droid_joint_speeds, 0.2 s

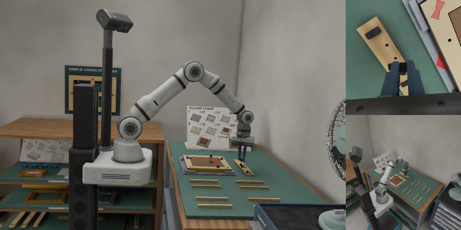R joints -12 42 90 0 48 -56, 643 124 85, 0 0 -100, -93 37 -1, 10. Torso joints 525. Base. Camera 217 -1526 567, 3 99 -16, 100 -2 5

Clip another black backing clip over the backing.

[-0.02, -0.09, 0.16, -0.01, -0.07, 1.63, 1.00, 0.000, 0.000, 0.000, 0.00]
